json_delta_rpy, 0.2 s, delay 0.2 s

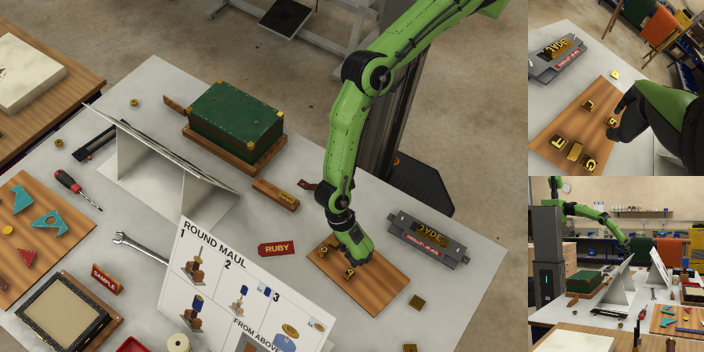R 102 -667 905, -14 -1 -99, 98 -11 -14, 19, tips 15 23 124, 15 71 125, 6 43 74, -10 41 66. Base. Camera 299 -1315 2150, -34 47 -81, 82 58 -1

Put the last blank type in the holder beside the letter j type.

{"arm": {"position": {"x": -16.0, "y": 8.0, "z": -13.4}, "rotation": {"roll": -1.2, "pitch": -1.9, "yaw": 0.5}}}
